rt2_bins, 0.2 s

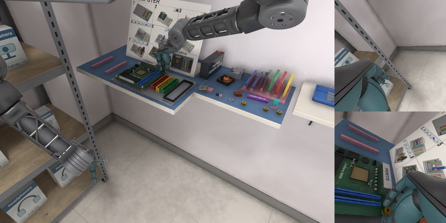R 463 -127 914, 1 -1 -100, 79 61 0, 14, tips 15 29 124, 24 59 126, 6 58 126, -10 40 66. L 76 111 632, -1 0 -100, -88 -48 1, 96, tips 15 12 123, 21 -106 124, 4 -106 125, -13 -107 122. Camera -372 -267 1364, 76 11 -64, 15 -99 0

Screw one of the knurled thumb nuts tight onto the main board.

0 128 128 128 128 129 67 255 129 141 124 127 122 126 128 122 125 128 128 126 128 128 128 128 128 128 0 128 128 128 128 128 128 128 128 128 128 128 128
